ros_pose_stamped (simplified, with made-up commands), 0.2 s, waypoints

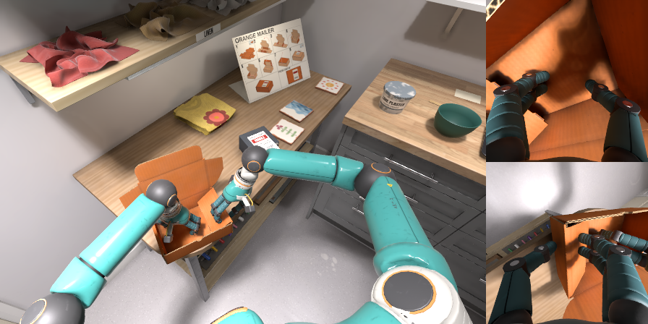R 475 -152 858, 2 41 -91, 3 91 41, 32, tips 0 -24 146, 12 24 147, -12 24 147. L 525 -21 820, 9 -9 -99, 59 80 -2, 56, tips 0 37 146, 12 -34 146, -12 -38 146. Base. Camera 105 20 1582, 55 -35 -76, -52 -86 2
right_pose: {position: {x: 0.4746, y: -0.1518, z: 0.8583}, orientation: {x: 0.018, y: 0.978, z: 0.208, w: 0.007}}
right_gripper: {position: 0.0317}
right_thumb: {thumb_x: 0.0000, thumb_y: -0.0245, thumb_z: 0.1456}
right_index: {index_x: 0.0115, index_y: 0.0243, index_z: 0.1470}
right_middle: {middle_x: -0.0115, middle_y: 0.0244, middle_z: 0.1471}
left_pose: {position: {x: 0.5248, y: -0.0210, z: 0.8203}, orientation: {x: 0.311, y: 0.948, z: -0.027, w: 0.056}}
left_gripper: {position: 0.0563}
left_thumb: {thumb_x: 0.0000, thumb_y: 0.0372, thumb_z: 0.1455}
left_index: {index_x: 0.0115, index_y: -0.0341, index_z: 0.1461}
left_middle: {middle_x: -0.0115, middle_y: -0.0384, middle_z: 0.1464}
base: {forward: 0.0000, left: 0.0000, turn_left: 0.000}

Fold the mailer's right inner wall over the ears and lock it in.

right_pose: {position: {x: 0.4765, y: -0.1500, z: 0.8431}, orientation: {x: 0.022, y: 0.981, z: 0.191, w: 0.010}}
right_gripper: {position: 0.0297}
right_thumb: {thumb_x: 0.0000, thumb_y: -0.0246, thumb_z: 0.1456}
right_index: {index_x: 0.0115, index_y: 0.0214, index_z: 0.1470}
right_middle: {middle_x: -0.0115, middle_y: 0.0227, middle_z: 0.1472}
left_pose: {position: {x: 0.5255, y: -0.0199, z: 0.8072}, orientation: {x: 0.310, y: 0.949, z: -0.026, w: 0.056}}
left_gripper: {position: 0.0745}
left_thumb: {thumb_x: 0.0000, thumb_y: 0.0472, thumb_z: 0.1465}
left_index: {index_x: 0.0115, index_y: -0.0511, index_z: 0.1481}
left_middle: {middle_x: -0.0115, middle_y: -0.0385, middle_z: 0.1464}
base: {forward: 0.0001, left: 0.0001, turn_left: 0.001}
